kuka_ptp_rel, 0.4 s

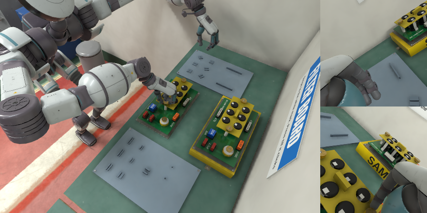R joints 144 29 -105 114 63 -62 73, 725 73 895, 3 1 -100, 93 37 3, 12, tips 21 35 154, 24 79 155, 9 56 87. L joints 148 81 -99 108 79 -67 30, 726 486 975, 1 -1 -100, -100 0 -1, 29, tips 22 -33 153, 34 -82 155, 9 -83 154. Torso joints 269. Base. Camera 1031 -476 1721, -31 50 -81, 84 54 2

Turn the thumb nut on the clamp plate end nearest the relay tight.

R: PTP_REL {A1 -0.06, A2 0.03, A3 -0.01, A4 -0.01, A5 -0.06, A6 0.04, A7 0.00}
R: GRIP(9.0)
R: SET_thumb({thumb_x -15.8, thumb_y 5.2, thumb_z 0.0})
R: SET_index({index_x 15.6, index_y -4.3, index_z 0.0})
L: GRIP(29.3)
